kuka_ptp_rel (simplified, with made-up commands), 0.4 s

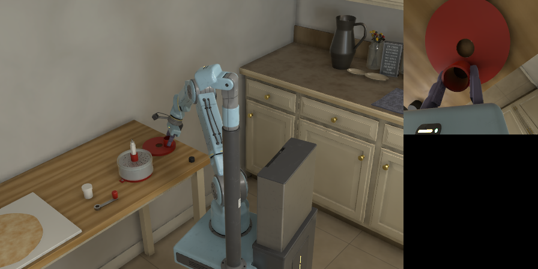R joints 41 46 4 84 14 61 59, 580 -306 38, 30 32 -90, 74 -67 0, 42. Torso joints 504. Base. Camera -697 1260 1222, 49 -71 -50, -84 -54 -5

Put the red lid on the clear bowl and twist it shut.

PTP_REL {A1 -0.18, A2 -1.25, A3 -0.25, A4 -0.39, A5 -0.93, A6 1.87, A7 0.10}
GRIP(32.6)
